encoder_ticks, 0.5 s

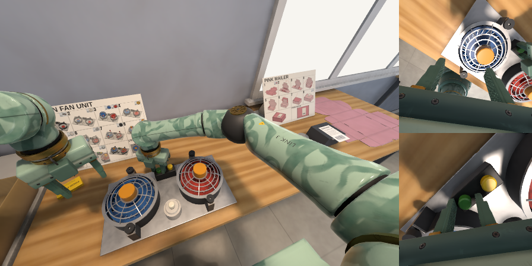R joints 87 0 -103 63 112 -88 120, 518 20 869, 1 0 -100, -50 -87 0, 34. L joints 122 44 -115 118 130 -90 -61, 417 188 1041, 0 0 -100, 40 -91 0, 70. Torso joints 341. Base. Camera 144 -28 1383, 70 -25 -67, -34 -94 0
3033,2052,878,2763,3319,1050,3413,34,3441,2547,735,3391,3524,1025,1352,70,341,0,0,2048

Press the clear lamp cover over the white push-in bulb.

3052,2058,884,2780,3336,1032,3427,34,3442,2547,735,3392,3524,1025,1353,70,341,0,0,2048
